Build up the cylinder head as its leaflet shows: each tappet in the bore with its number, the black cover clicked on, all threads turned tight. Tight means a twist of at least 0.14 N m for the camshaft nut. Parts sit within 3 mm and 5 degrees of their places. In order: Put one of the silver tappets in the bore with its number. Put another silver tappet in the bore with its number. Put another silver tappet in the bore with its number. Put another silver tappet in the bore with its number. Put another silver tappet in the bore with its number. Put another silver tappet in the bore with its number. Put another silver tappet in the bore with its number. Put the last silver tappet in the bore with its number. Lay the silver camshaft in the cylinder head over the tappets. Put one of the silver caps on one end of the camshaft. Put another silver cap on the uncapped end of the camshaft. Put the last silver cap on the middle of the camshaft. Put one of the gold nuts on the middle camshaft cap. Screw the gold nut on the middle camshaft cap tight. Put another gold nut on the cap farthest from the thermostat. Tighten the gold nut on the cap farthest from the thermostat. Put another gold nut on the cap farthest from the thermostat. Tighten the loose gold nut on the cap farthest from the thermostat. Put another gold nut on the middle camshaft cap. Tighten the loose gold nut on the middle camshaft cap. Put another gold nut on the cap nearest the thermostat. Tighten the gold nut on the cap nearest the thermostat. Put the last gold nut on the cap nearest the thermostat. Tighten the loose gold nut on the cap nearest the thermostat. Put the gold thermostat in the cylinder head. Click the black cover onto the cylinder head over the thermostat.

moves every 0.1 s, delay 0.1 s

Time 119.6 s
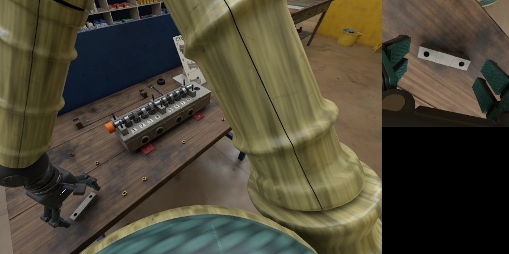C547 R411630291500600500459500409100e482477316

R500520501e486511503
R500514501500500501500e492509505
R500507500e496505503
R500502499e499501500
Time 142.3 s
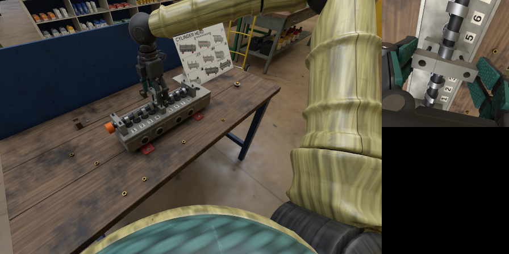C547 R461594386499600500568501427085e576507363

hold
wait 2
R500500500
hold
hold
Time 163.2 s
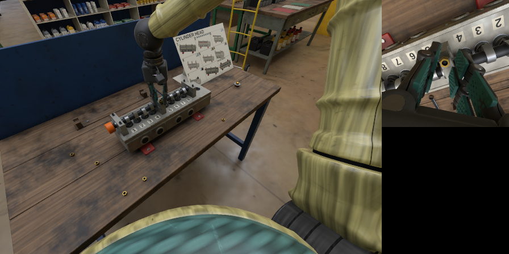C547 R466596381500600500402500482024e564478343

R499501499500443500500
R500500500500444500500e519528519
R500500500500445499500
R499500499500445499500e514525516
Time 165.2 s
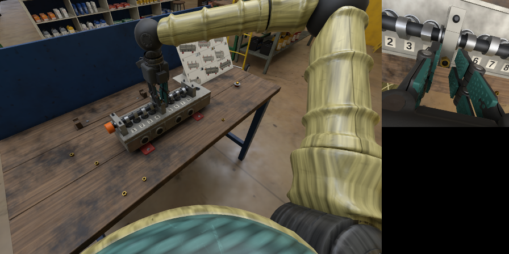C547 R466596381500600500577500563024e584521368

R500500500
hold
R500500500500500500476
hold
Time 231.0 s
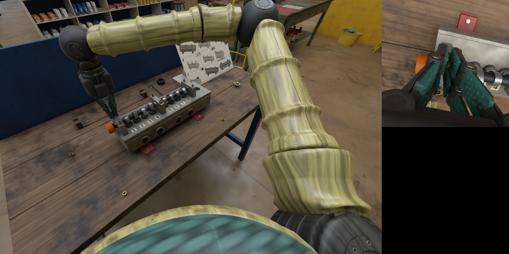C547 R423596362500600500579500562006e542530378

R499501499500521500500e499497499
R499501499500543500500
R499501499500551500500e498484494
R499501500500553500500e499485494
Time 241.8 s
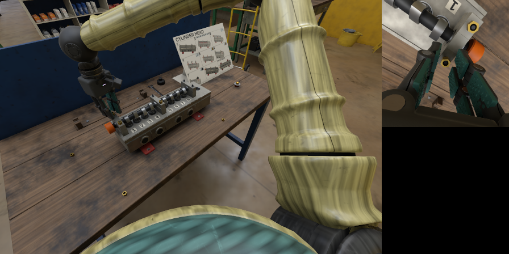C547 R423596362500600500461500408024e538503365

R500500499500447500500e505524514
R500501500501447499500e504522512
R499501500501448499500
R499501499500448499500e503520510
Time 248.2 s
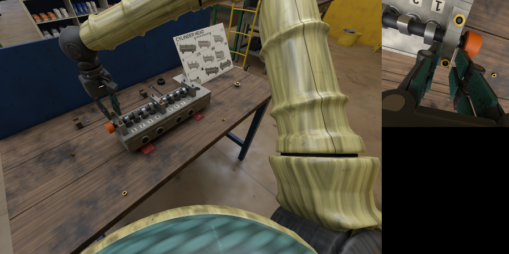C547 R423596362500600500433500426024e538500362

R500501500500446499500e505526516
R499501500501447499500
R499500500501447500500e503520511
R500500499500448500500e504523512
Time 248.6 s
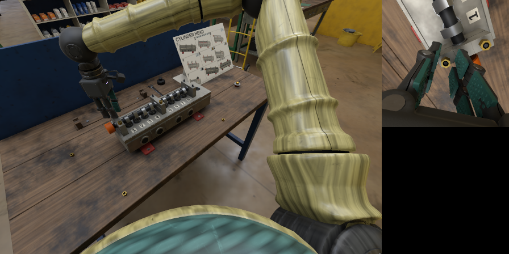C547 R423596362500600500509500400024e540510369

R501500499500448499500
R500500500500448499500e502519509
R499500499500448500500
R500501500500448500500e501519508
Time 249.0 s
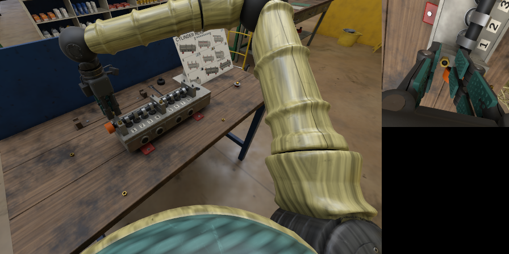C547 R423596362500600500583500444024e542520374

R500500500501447500500e501519508
R500500500501447500500e501518507
R499500499500448499500e500517506
R500500499500448499500
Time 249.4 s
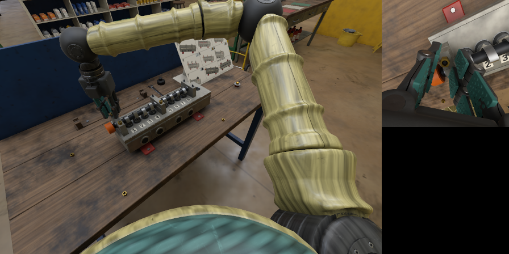C547 R423596362500600500599500511024e543526377

R499500500500448500500e500517506
R500500500501450500500
R500501500501467500500
Re499505501
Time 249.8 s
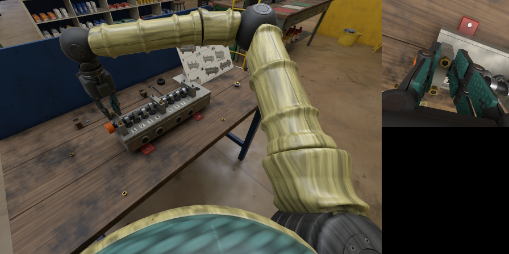C547 R423597362499600501563500577024e543533379

hold
hold
R500499500500500500476
hold
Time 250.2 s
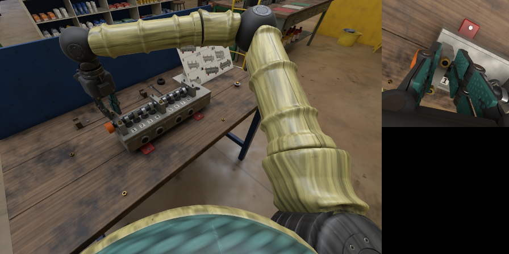C547 R423596362500600501562500578024e543534379

hold
hold
R500500499500503500500
R500500499499520500500
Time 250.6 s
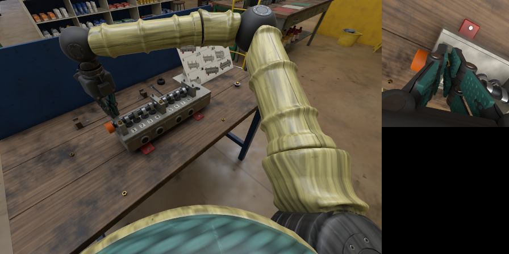C547 R423596362499600500563500578006e543534379

R500500499499539500500e499489497
R500500499500549500500e499488496
R500500499499551500500
R500500500499551500500e498484494
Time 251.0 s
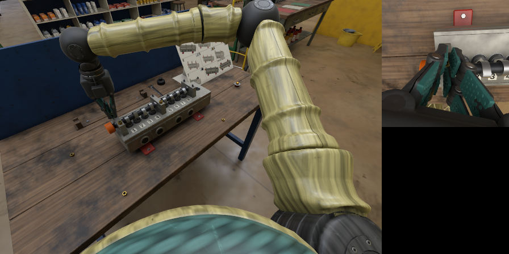C547 R423596362500600500598500521006e542528377

R500500500500551500500e499485495
R500500500500552500500
R500500500500552500500e499483493
R500500500500553500500
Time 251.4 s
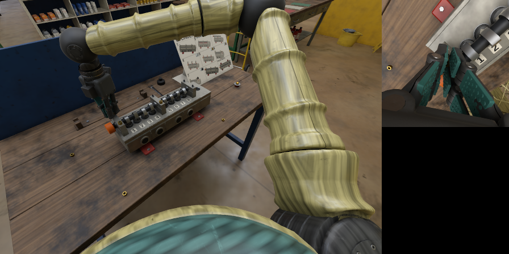C547 R423597362500600500584500446006e542521374

R500500500500553501500e499482492
R500500500500553501500
R500500500499554501500e498481490
R500500500499553501500e498482490
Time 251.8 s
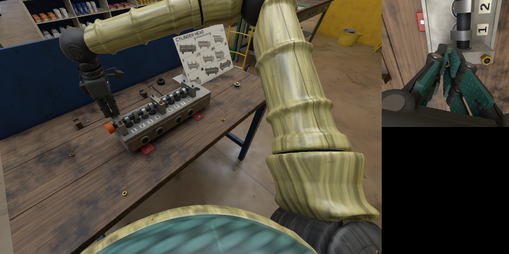C547 R423597362500600500528500404006e541515371

R500500500500553500500e495479488
R500500500500553500500e495478487
R500500500500554500500
R500500500500554500500e494476485
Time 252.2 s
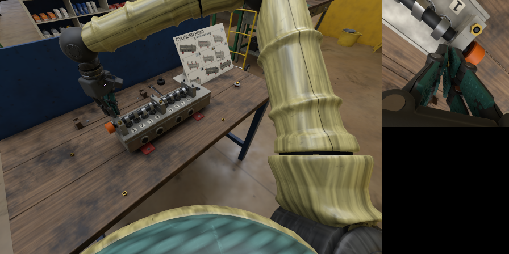C547 R423596362500600500442500419006e538503364

R500500500500554501500
R500500500500555501500e492475481
R500500500500556500500e490475479
R500500500500556500500e488474478
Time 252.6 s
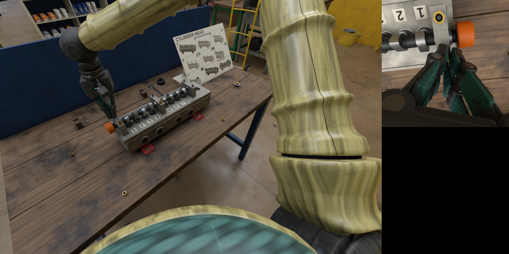C547 R423596362500600500402500479006e535495359

R500500500500556500500
R500500500500556500500e484472473
R500499500500556500500
R500499500500555500500e482475470
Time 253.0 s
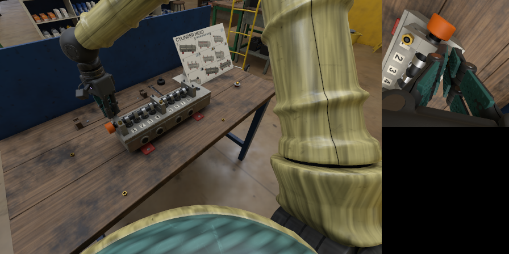C547 R423597362500600500427500568006e527480345

R500499500500543500500
R501499500500528500518
R501499500500514500500
hold
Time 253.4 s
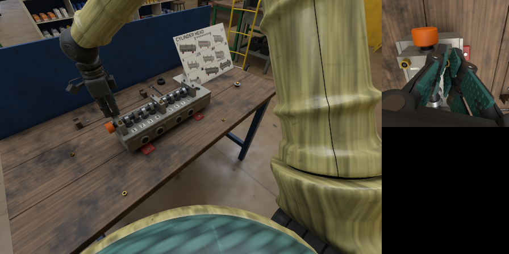C547 R423597362500600500464501593013e523475338

hold
R499500500500498500500
R499500499500480500500e509510514
R500500499501457500500e518520527
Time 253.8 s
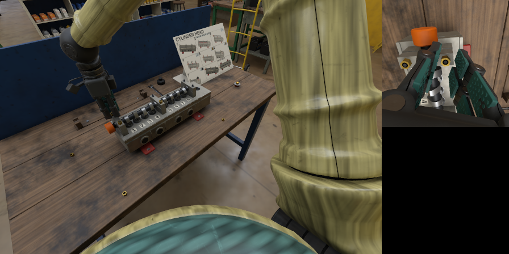C547 R423596362500600500454500589024e524476340

R501501501501445500500
R500501501500443500500e518527531
R499500499500443499500e517530531
R499500500500443499500
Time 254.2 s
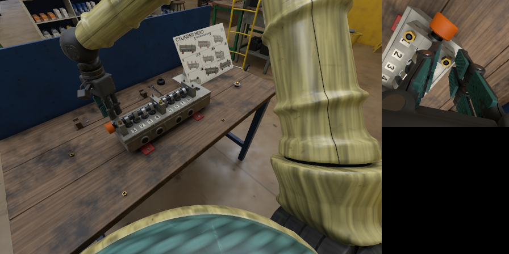C547 R423597362500600500406500535024e530484349

R500500500500443500500e513528524
R500500499500444500500e512528523
R500501499501445499500e510527520
R499501500501445499500
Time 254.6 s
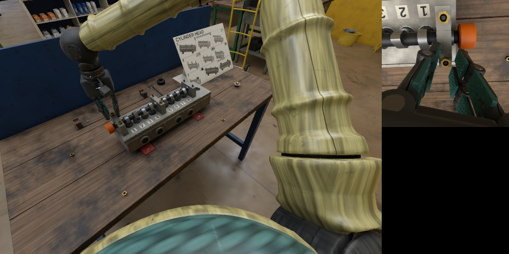C547 R423597362500600500413500452024e536496360

R499500500500446499500e507525516
R500500500500446500500
R501501500500446500500e506524514
R500500499500447499500e504523513
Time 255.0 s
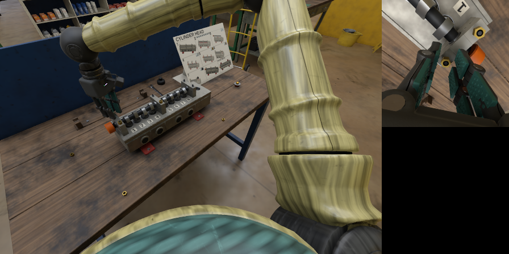C547 R423596362500600500487500401024e540509368

R499500499500448499500
R499500500500448500500e503520510
R500500499501447500500e503522511
R500501500501448500500
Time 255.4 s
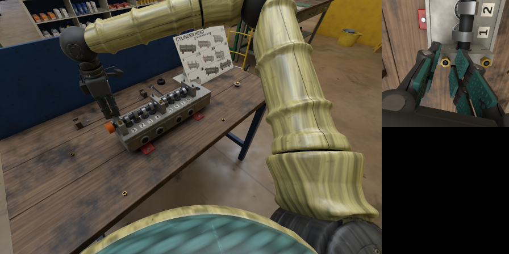C547 R423596362500600500562500421024e542519373

R500501500500448499500e501518508
R500500499500448499500e501520508
R500500500500447500500
R500500500500448500500e501516506
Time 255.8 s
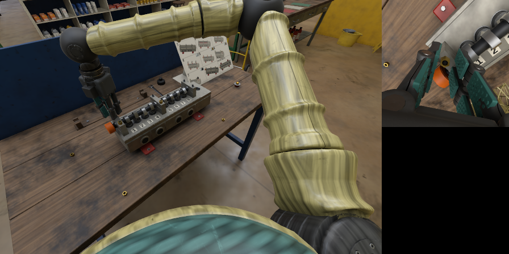C547 R423597362500600500599500489024e542526376

R500500499501448499500e500517506
R499501499501447500500
R499500500500448500500e500515505
R500499500500457499500
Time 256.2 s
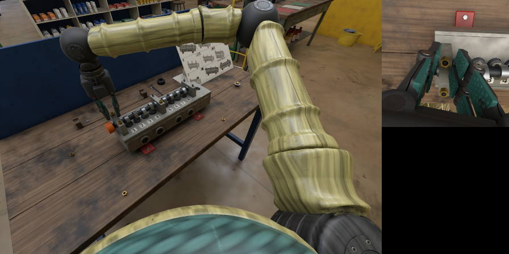C547 R423596362500600500583500556024e543531378

R500501500500476499500
hold
hold
hold
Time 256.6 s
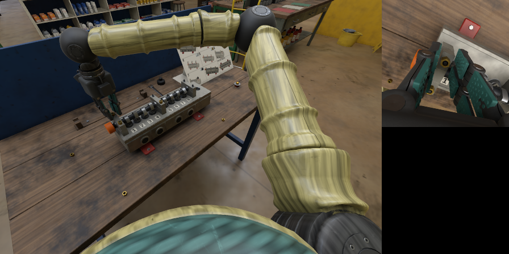C547 R423597362500600500562500578024e542534379

R500500500500500500476
hold
hold
hold
R500499500500509500500e500500500
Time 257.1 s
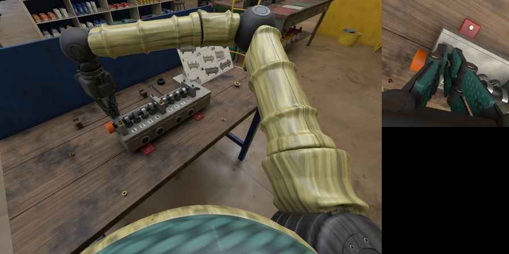C547 R423597362500600500562500578007e542534379

R500499500501529501500e501494498
R500499500501544501500e501488496
R500499500500550500500e499485495
R500499500500551500500e500485495
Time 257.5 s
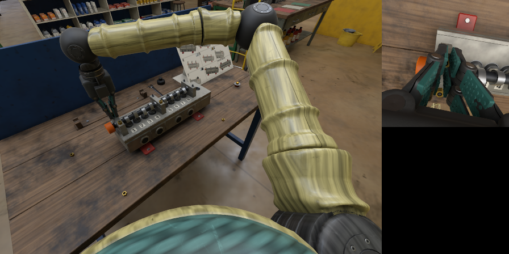C547 R423597362500600500591500541006e542530378

R500499500500551500500
R500499500500551501500e499484494
R500499500500551501500
R500499500500551500500e499483493
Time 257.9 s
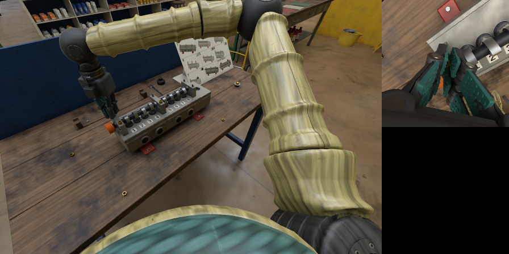C547 R423597362500600500597500474006e542525376

R500499500500552500500
R500499500500553500500e499482492
R500499500500553501500
R500499500500553501500e498480490
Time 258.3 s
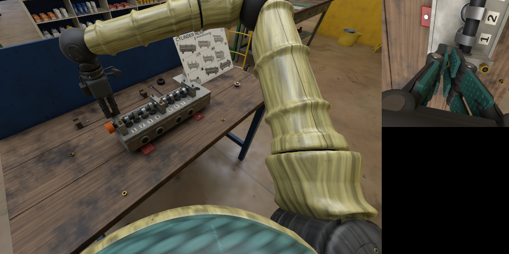C547 R423597362501600500550500413006e541517373

R500499500500554501500e497481490
R500499500500554500500
R500499500500554501500e496477487
R500499500500554501500
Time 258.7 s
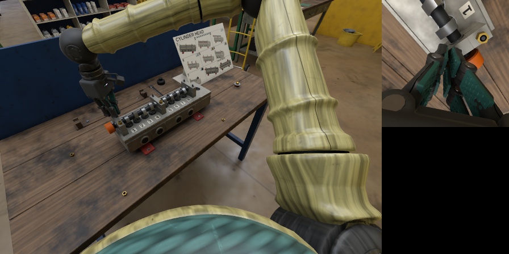C547 R423597362501600500461500408006e539506366

R500499500500553501500e495477485
R500499500500553500500
R500499500500553500500e493476482
R500499500500554501500
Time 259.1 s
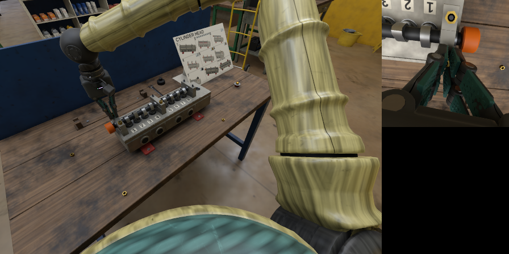C547 R423597362500600500410500455006e536498361

R500499500500554501500e490474479
R500499500500552500500
R500499500500547500500e489477478
R500499500500540500500
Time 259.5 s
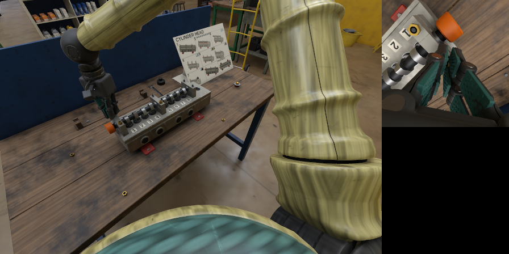C547 R423597362500600499406500534006e531487352

R500498500500531500500e492485484
R500498500500522500500
R500498500500513500500
hold
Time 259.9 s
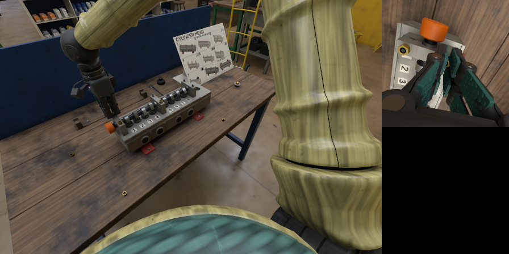C547 R423597362500600499432500573006e528481345

hold
hold
hold
R500498500500496500500
R500498500500492500518
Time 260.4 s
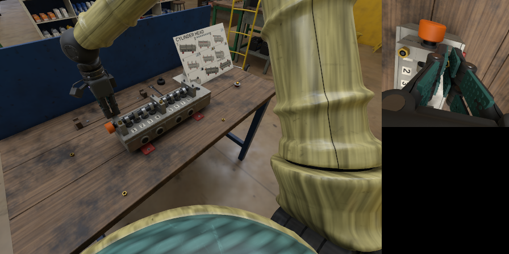C547 R423597362500600499435500576006e527480345

R500498500500493500500
hold
R500500499
R500500499
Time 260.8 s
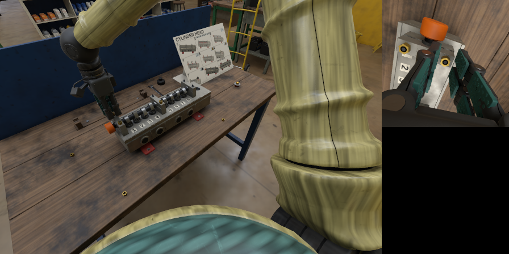C547 R423597362500600499429500570024e528481346

R500493499e504499500
R499484499500498500500e507498499
R494479497500490500500e504500500
R487480494500481500500e500504504
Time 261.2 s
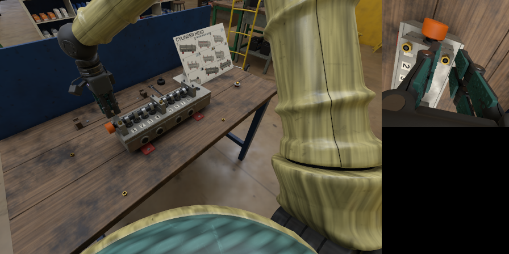C547 R422592361500600499427500568024e529480345

R481490492500474500500e493510509
R478501491500470500500e487516513
R477509490500468500500e483520515
R476512491501468500503e482522515
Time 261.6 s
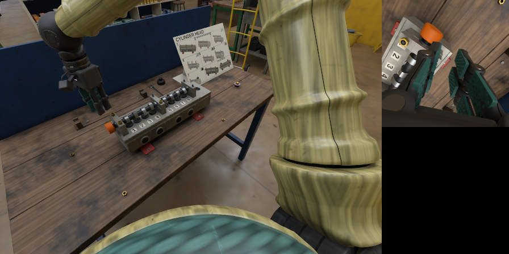C547 R415589358500600499408500539024e527484349

R477514490501468500500e481523515
R477516490500468500504e480523514
R478517491500468500500e480523513
R477519490500468500500e479525512
